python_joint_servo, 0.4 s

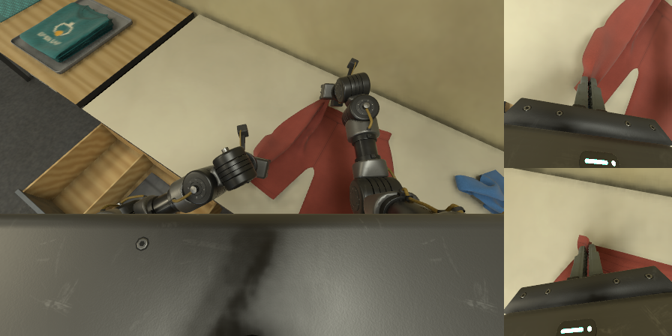R joints 25 7 -3 80 -8 -67 16, 691 -293 245, 61 -5 -79, -8 -100 0, 6. L joints 18 10 -63 123 1 -98 50, 390 -8 289, 48 -21 -85, -27 -96 8, 4. Torso joints 825. Base. Head 0 66. Camera 109 0 876, 41 0 -91, 0 -100 0
right.servo_j([0.442, 0.115, -0.057, 1.394, -0.143, -1.177, 0.278])
right.gripper.move(0.006)
left.servo_j([0.314, 0.183, -1.096, 2.152, 0.018, -1.715, 0.875])
left.gripper.move(0.004)
torso.move(0.825)
base.move(0.000, 0.000, 0.000)
head.move(0.000, 1.151)

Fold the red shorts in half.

right.servo_j([0.435, 0.116, -0.043, 1.406, -0.154, -1.182, 0.276])
right.gripper.move(0.007)
left.servo_j([0.323, 0.174, -1.118, 2.152, 0.009, -1.720, 0.907])
left.gripper.move(0.000)
head.move(0.001, 1.150)
